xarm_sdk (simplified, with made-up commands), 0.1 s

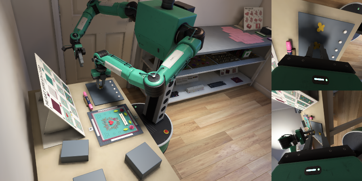R 487 -282 944, 29 85 -44, -15 -41 -90, 31. L 488 -66 894, 0 -1 -100, -95 31 0, 22. Base. Camera 1092 727 1666, -61 -50 -62, -71 69 14
right.set_servo_cartesian([486.8, -282.5, 944.1, -115.9, 0.5, -18.8])
right.set_gripper_position(241)
left.set_servo_cartesian([488.0, -65.8, 893.9, -179.9, -0.4, -107.8])
left.set_gripper_position(172)
base.move(0.0, 0.0, 0.0)

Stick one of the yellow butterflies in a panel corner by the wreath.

right.set_servo_cartesian([486.8, -282.1, 944.1, -116.0, 0.4, -18.9])
left.set_servo_cartesian([513.3, -34.4, 906.5, -179.9, -0.4, -107.8])
left.set_gripper_position(146)
base.move(0.0, -0.1, 0.0)
